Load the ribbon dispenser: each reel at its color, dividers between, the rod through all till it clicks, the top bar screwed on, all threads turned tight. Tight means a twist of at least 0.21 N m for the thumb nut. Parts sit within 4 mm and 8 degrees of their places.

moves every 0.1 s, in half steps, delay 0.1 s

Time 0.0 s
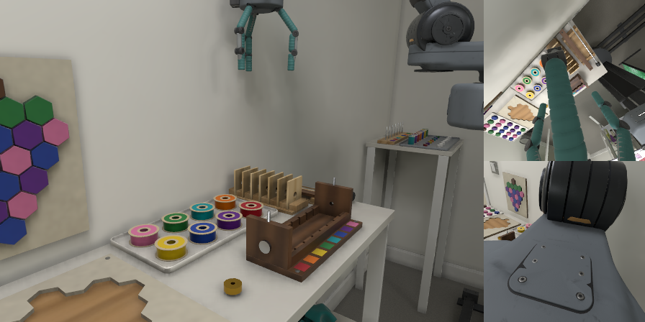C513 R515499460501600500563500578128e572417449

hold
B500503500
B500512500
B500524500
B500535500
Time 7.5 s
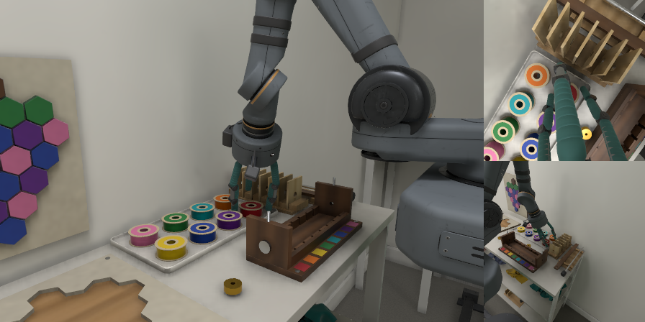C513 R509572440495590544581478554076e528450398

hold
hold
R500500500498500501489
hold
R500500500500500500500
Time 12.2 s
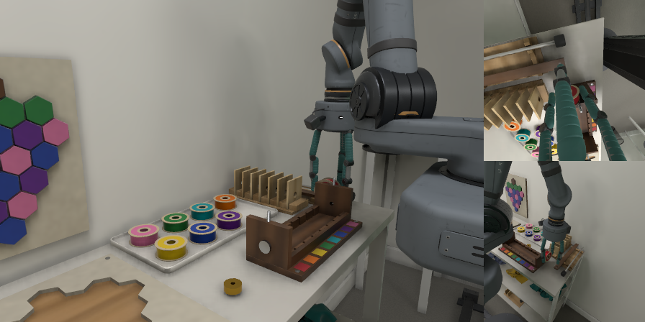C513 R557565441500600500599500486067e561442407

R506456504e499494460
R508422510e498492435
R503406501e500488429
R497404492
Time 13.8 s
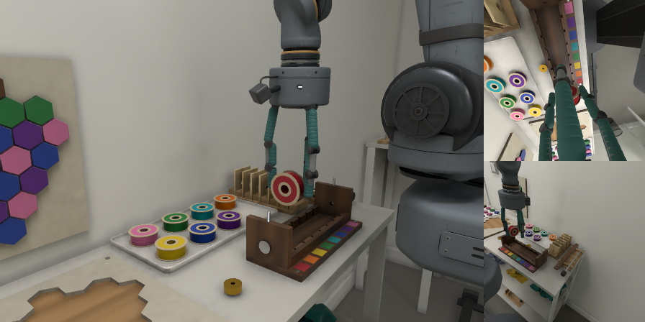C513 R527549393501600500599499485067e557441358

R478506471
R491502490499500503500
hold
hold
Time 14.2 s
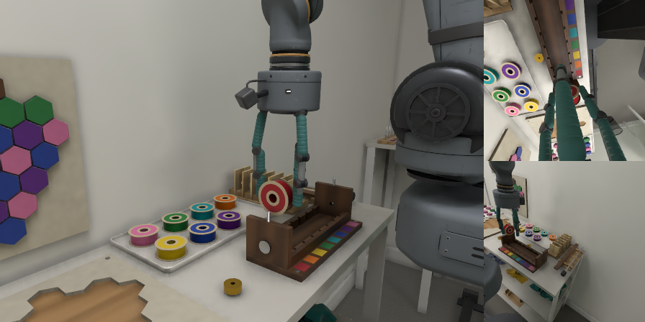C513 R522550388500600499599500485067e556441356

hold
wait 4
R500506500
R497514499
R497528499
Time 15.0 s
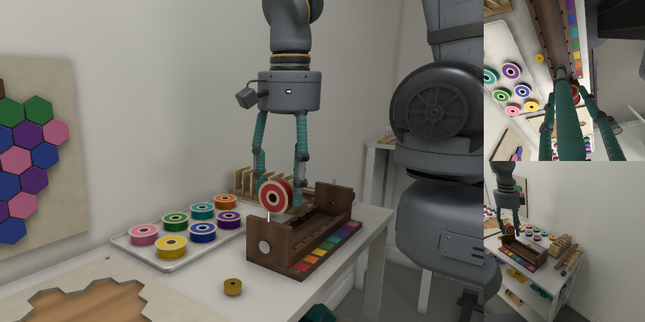C513 R522551389500600499599500485067e556441357

R499544498
R499558498
R500562500e468520525
R500554500e476526516
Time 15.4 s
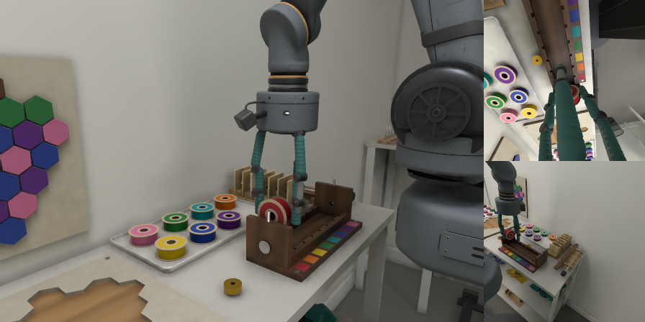C513 R522560388500600499599499485067e550442362

R499542498
R500526500
R500514500
R500506500
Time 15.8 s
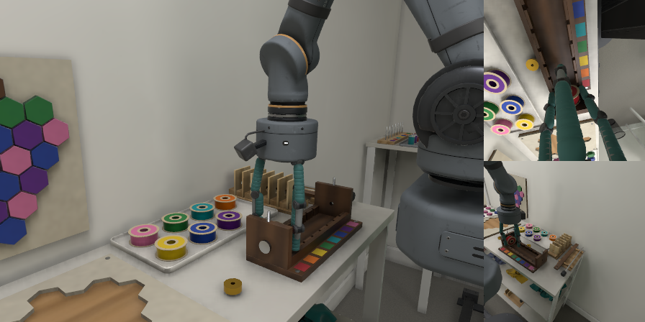C513 R522570388500600499599500485067e545447366

hold
hold
R500500500
hold
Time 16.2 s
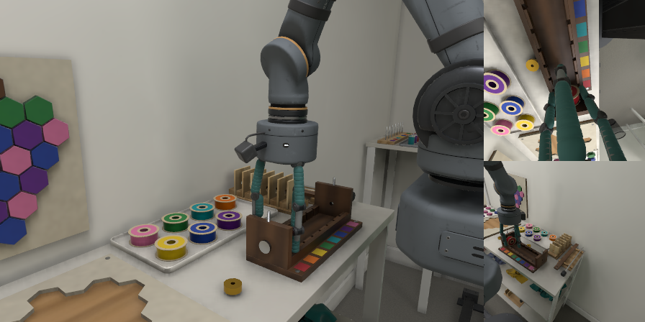C513 R522570388500600499599500485067e545447366

hold
hold
R500500500500500500510
R500500500500500500508
hold
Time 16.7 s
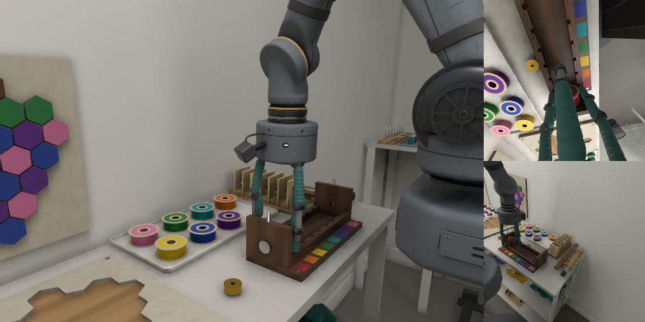C513 R522570388500600499599500485069e545447366

hold
hold
R500498500
R500488500
R500470500
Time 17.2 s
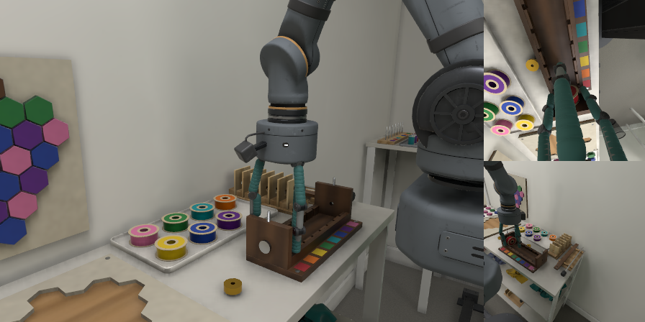C513 R522570388500600499599500485076e545447366

R499448503502498499500
R497426505504496499500
R492418520507488496500
R481432551516470492500
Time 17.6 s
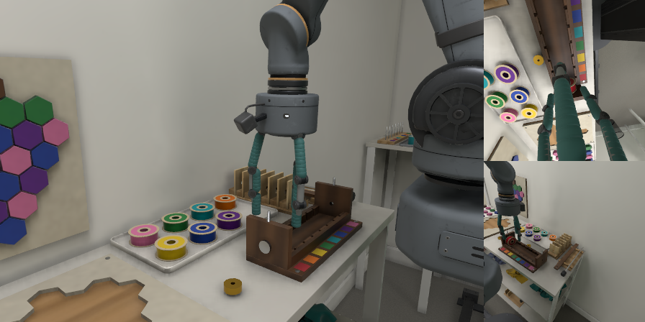C513 R521556389500600502599500488076e551443359

R468456580530454488500
R457480607540440487500
R449498620544434486500
R445510621538442487500
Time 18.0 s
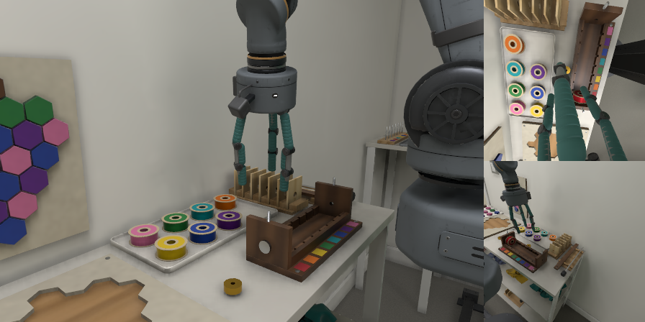C513 R514548408503596526597490524076e550443358

R445522619529456492500
R448536616518476496500
R450546611508490499500
R453550606
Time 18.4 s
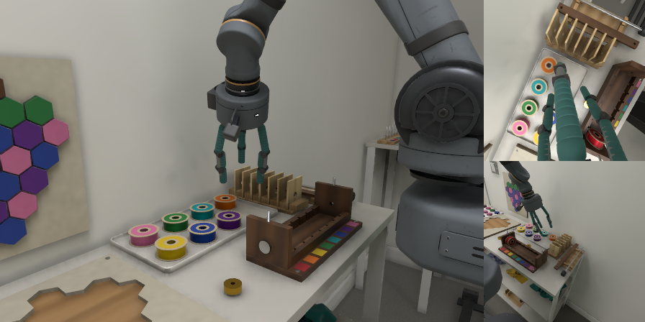C513 R503554434500590543586478546076e538448370

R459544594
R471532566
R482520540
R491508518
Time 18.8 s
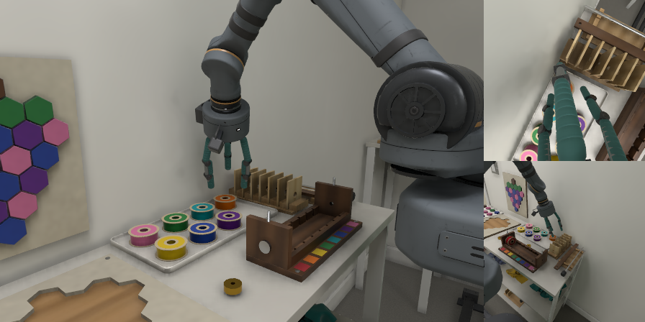C513 R495562452500590543586478546076e527457387

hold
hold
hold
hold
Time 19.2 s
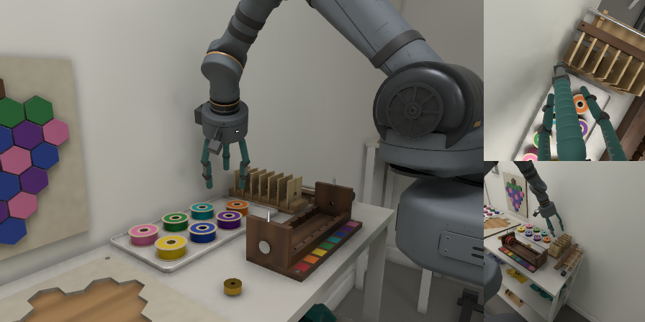C513 R494563453499590544586478547076e527458389

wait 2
R506502494500510500500
R512502485498524501500
R520500472498542501500
R528500463497558499500
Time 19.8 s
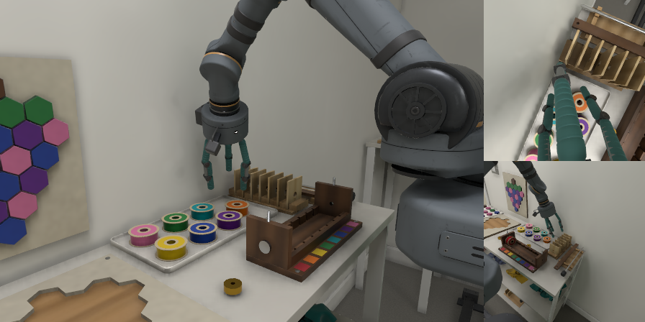C513 R496563451502590543590479539076e526459388

R531500460499564498500e480518485
R530500463500562500500e482520491
R524500471502548499500
R517500482501532497500
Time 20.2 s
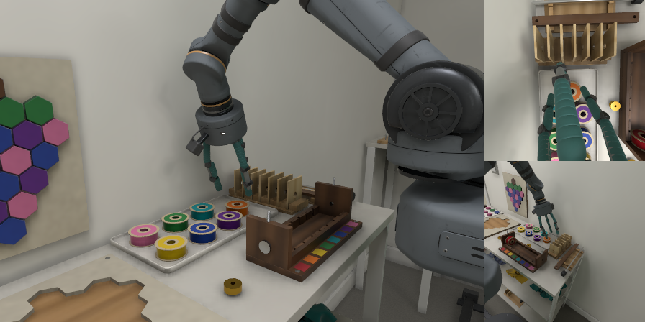C513 R501563444519590538598479501076e523462385

R508500491
R501500497500504500500
hold
hold
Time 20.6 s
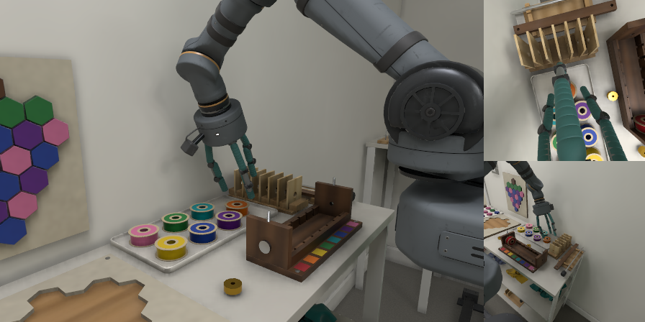C513 R504563441527590534596478481076e521463385

hold
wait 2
R500512500
R500526500
R500538500
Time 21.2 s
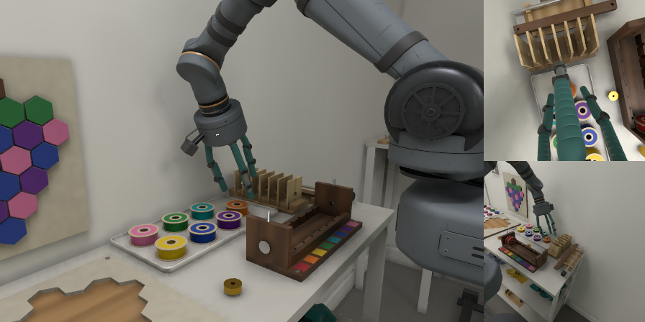C513 R504564441527590534596479481076e521463385

R500542500
R500534500
R500520500
hold
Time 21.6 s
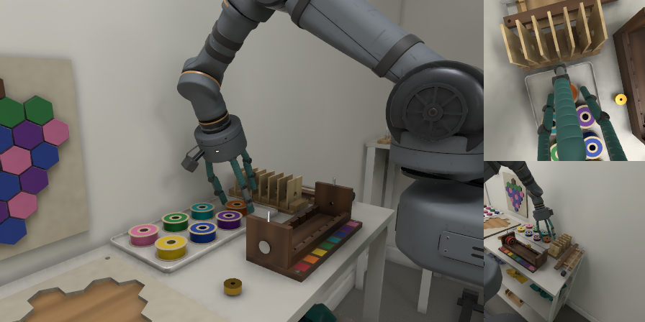C513 R504572441527590534596478481076e519468387

hold
R500500500
hold
R500500500500500500490
hold
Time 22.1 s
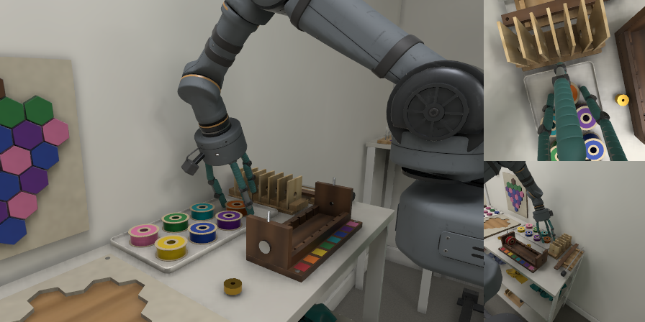C513 R504573441527590534596479481076e518468387

hold
hold
R500500500500500500496
hold
